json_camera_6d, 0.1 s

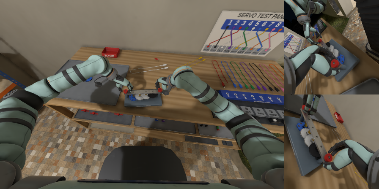R 110 -29 568, 1 58 81, -48 -71 51, 33, tips 13 16 104, 20 62 105, 5 62 105. L -100 -22 564, -1 56 83, -100 -5 2, 33, tips 13 -17 104, 20 -62 105, 5 -63 105. Base. Head 1 48. Camera 553, 0 -57 -82
{"right": {"position": [0.110, -0.029, 0.568], "rotation": [-0.875, 0.398, -0.276, -0.484, -0.711, 0.510], "gripper": 0.033, "thumb": [0.013, 0.016, 0.104], "index": [0.020, 0.062, 0.105], "middle": [0.005, 0.062, 0.105]}, "left": {"position": [-0.100, -0.022, 0.564], "rotation": [-0.052, 0.824, -0.564, -0.999, -0.049, 0.019], "gripper": 0.033, "thumb": [0.013, -0.017, 0.104], "index": [0.020, -0.062, 0.105], "middle": [0.005, -0.063, 0.105]}, "base": [0.000, 0.000, 0.000], "head": [0.013, 0.837]}

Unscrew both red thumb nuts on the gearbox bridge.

{"right": {"position": [0.109, -0.031, 0.569], "rotation": [-0.999, 0.028, -0.020, -0.034, -0.819, 0.572], "gripper": 0.033, "thumb": [0.013, 0.015, 0.104], "index": [0.020, 0.062, 0.105], "middle": [0.005, 0.063, 0.105]}, "left": {"position": [-0.099, -0.023, 0.563], "rotation": [-0.500, 0.710, -0.496, -0.866, -0.414, 0.280], "gripper": 0.033, "thumb": [0.013, -0.016, 0.104], "index": [0.020, -0.061, 0.105], "middle": [0.005, -0.062, 0.105]}, "base": [0.000, 0.000, 0.000], "head": [0.014, 0.837]}
